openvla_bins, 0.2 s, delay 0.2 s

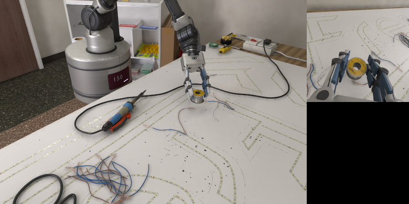R 172 -41 932, 12 93 -34, -99 9 -11, 51. Camera 585, -1 -83 -56

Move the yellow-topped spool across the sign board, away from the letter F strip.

109 112 154 128 134 131 96
